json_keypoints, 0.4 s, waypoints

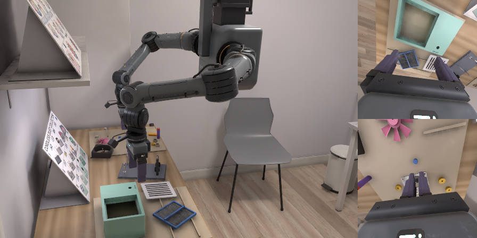R 433 -384 898, 0 0 -100, 2 -100 0, 13. L 455 369 1038, 0 0 -100, 17 -98 0, 94. Base. Camera 582 1425 1653, -24 -90 -36, -97 24 2
{"right": {"points": [432.7, -383.3, 1017.8, 432.5, -367.3, 897.8, 433.3, -400.0, 897.9]}, "left": {"points": [454.6, 369.6, 1158.1, 464.9, 313.3, 1038.2, 445.2, 425.6, 1038.0]}, "base": [0.0, 0.0, 0.000]}

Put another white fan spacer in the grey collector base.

{"right": {"points": [423.2, -299.0, 1037.8, 423.1, -288.8, 917.9, 423.5, -308.8, 917.8]}, "left": {"points": [454.4, 369.7, 1158.2, 464.6, 313.5, 1038.3, 445.0, 425.8, 1038.2]}, "base": [-0.1, 0.2, 0.000]}
